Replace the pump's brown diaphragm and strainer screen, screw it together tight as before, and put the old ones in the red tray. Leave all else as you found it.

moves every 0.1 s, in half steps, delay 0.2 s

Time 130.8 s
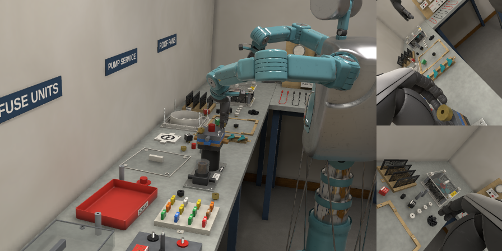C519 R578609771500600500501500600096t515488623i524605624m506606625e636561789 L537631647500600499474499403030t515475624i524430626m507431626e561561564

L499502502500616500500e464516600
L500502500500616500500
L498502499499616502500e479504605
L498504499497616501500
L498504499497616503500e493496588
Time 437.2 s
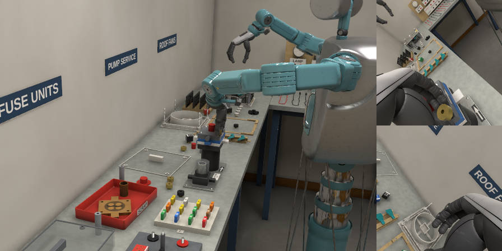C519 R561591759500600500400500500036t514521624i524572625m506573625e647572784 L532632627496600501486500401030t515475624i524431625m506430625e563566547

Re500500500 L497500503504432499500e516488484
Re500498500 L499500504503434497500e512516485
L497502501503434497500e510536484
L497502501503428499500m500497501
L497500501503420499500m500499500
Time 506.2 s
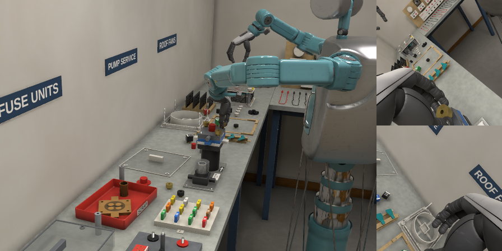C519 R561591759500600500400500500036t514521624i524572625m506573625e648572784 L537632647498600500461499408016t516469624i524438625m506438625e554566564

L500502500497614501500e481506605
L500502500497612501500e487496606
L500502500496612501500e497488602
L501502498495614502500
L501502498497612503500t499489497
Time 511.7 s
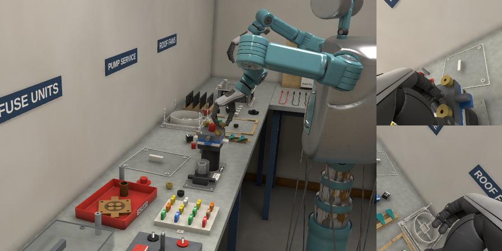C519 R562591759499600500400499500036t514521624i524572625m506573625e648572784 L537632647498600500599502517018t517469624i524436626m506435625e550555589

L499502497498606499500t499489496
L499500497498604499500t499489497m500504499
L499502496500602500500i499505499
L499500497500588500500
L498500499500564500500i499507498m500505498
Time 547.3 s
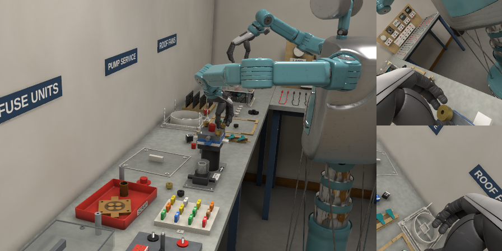C519 R561591759500600500400500500036t514521624i524572625m506573625e647572784 L537633647498600500446499416030t515476624i524431625m506431625e553566567

L499500502502446501500t500495500i500504500m500505500
L500498500503472499500i500504500m500505500
L500500500501490498500t500496500i500505500m500505500
Lt500496500m500501500
L500502500500500500500t501495498i499502499m500503498
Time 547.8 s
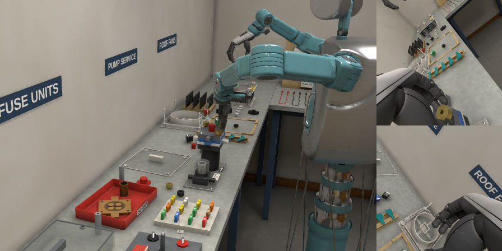C519 R561591759500600500400500500036t514521624i524572625m506573625e647572784 L537633647498600501501501400021t515471624i524435625m506435625e557557560

Lt501487496i498505498m500507497
Lt502480493i498508497m499511495
L500500500500512500500
L500500500500532500500i499509498m499511496
L500500500500544500500i499509497
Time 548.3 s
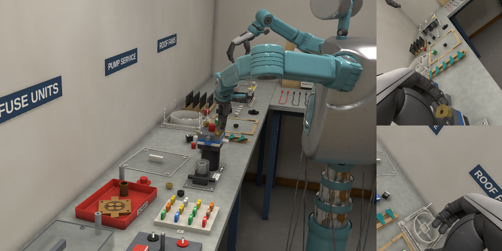C519 R561591759500600500400500500036t514521624i524572625m506573625e647572784 L537633647498600501502501400016t515468624i523438625m506436625e557557560

L500500500500546500500e490522516
L500500500497546501500t500481494
L500500500497546501500
L500500500500546500500
L500500500500546500500
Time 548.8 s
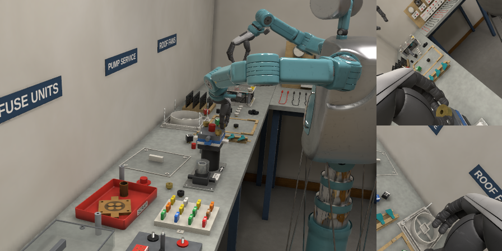C519 R561591759500600500400500500036t514521624i524572625m506573625e647572784 L537633647498600501467500406015t517468624i524438625m506437625e555563563

L500500500500548500500t498481493
L500500500497548501500
L500500500497546501500t498478491i498510497m500511495e488502542
L500500500500546500500t498475489i498512496m500513494
L500500500500538500500t498473488
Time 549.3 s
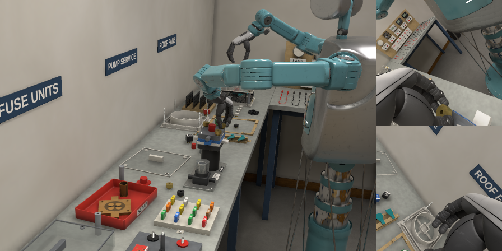C519 R561591759500600500400500500036t514521624i524572625m506573625e647572784 L537633647498600501431499428015t517468624i524438625m505438625e551568571

L500500500500526500500i498513495
L500500500500496500500t497474489
Lt496474489
hold
L500500500
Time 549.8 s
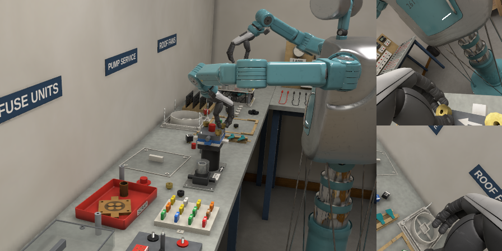C519 R561591759500600500400500500036t514521624i524572625m506573625e647572784 L537633647499600501416500446014t518467624i524438625m505438625e550569578

hold
Lt497480492i499510497m500510496
L500498500t499493498i500503499m500504499
Lt500501500i500499500m500499500
Lt500501500i499499500
Lt500501500i499498500m500498500
Lt499502500i500498500m500498500
Lt499506500i500495500m500495500
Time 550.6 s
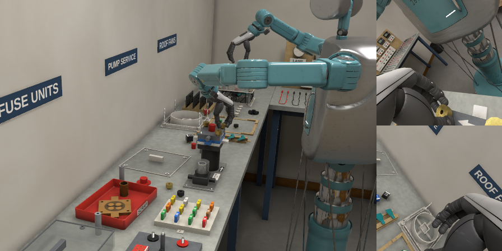C519 R561591759500600500400500500036t514521624i524572625m506573625e647572784 L537633647499600501417500444019t518470624i524436625m505436625e550569577

Lt498506500i500495500m501495500
Li500497500m501497500
L500490500
L500474500
L497454497500496500500
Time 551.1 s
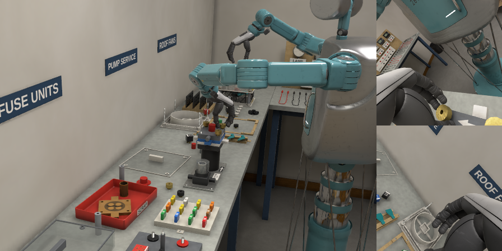C519 R561591759500600500400500500036t514521624i524572625m506573625e647572784 L537632647499600501417500444030t516476624i524431625m506430625e550569577

L492440491500492500500e505466485
L480444478500478500500
L460460457500460500500
L446484441501446498500
L438506434501440498500e523496438
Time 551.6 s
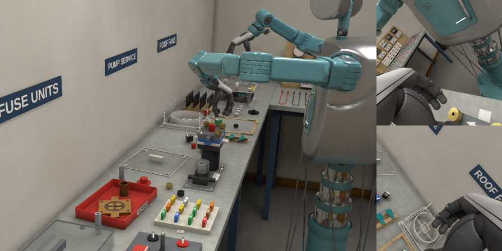C519 R561591759500600500400500500036t514521624i524572625m506573625e647572784 L534620644498600501424499435030t516476624i524431625m506430625e551563573

L438522434500438500500e524500443
L438530434500438500500
L440538435500438500500
L440544435498440499500
L441548438500442500500
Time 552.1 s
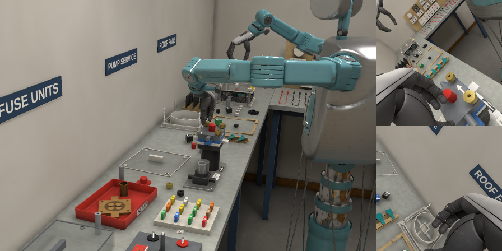C519 R561591759500600500400500500036t514521624i524572625m506573625e647572784 L518624626499600501470500405030t516476624i524431625m506430625e557563557

L440552439500442500500
L442558440500442500500e513514481
L444562441500444500500
L446566441499446502500
L447574444499448502500
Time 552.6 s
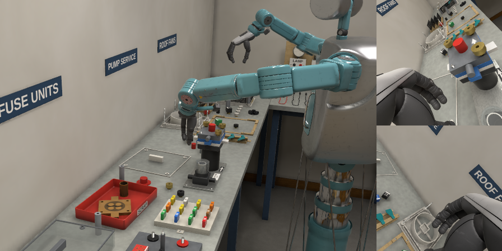C519 R561591759500600500400500500036t514521624i524572625m506573625e647572784 L502637610500600500523500403030t516476624i524431625m506430625e562569549

L452578450500452500500
L461580459500460500500
L474572472499472502500e492532516
L486556487499486502500e492528516
L493536496499494502500e494518513
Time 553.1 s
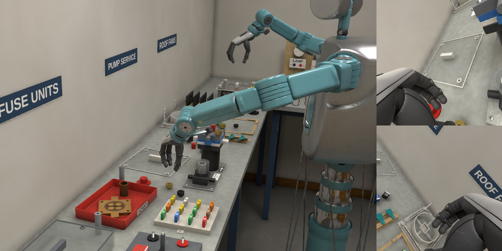C519 R561591759500600500400500500036t514521624i524572625m506573625e647572784 L490657597501600500561500421030t516476624i524431625m506430625e562577550

L498516499500498500500
hold
hold
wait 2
L501518503
L503536503t499498500i500501500m500503500
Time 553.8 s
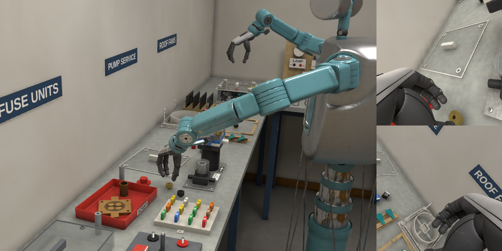C519 R561591759500600500400500500036t514521624i524572625m506573625e647572784 L489664596500600500565500424030t516476624i524431625m506430625e560581553

L504544501t499496500i500507500m500505500
L502538501i500506501m500505500
L500522500t500497500i500504500m500505500
L500508500t500497500i500504500m500505500
Li500503500
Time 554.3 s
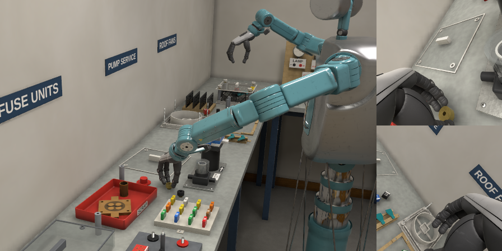C519 R561591759500600500400500500036t514521624i524572625m506573625e647572784 L489671596500600500565500424023t515473624i524436625m506435625e560586555

Li500501500m500501499
Lt501493498i499502499m500503498
Lt501487496i499505498m500505497
Lt501489497i499504498m500505498
L500490500t500492498i500504499
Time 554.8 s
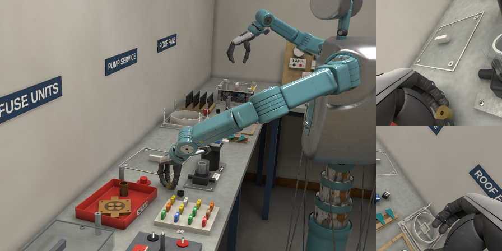C519 R561591759500600500400500500036t514521624i524572625m506573625e647572784 L489672596500600500565500424018t515471624i524438625m506437625e560587555

L500474500
L501452503500496500500
L504436506500488500500
L507434511500480500500e499424485
L510450514500476500500t501490498i499505499m500506498
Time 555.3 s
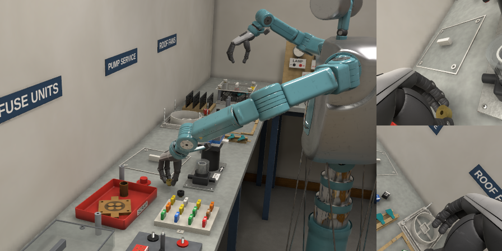C519 R561591759500600500400500500036t514521624i524572625m506573625e647572784 L490667596500600500565500424017t515470624i524439625m507437625e561583553

L509462516500474500500t501489497m499507498
L510468514501474498500t501487497i499506498e491428520
L511466512501474498500e497438516
L513470513499472497500t501489497e502460505
L514474515501470498500t500491498i499504499m500506498e506482494
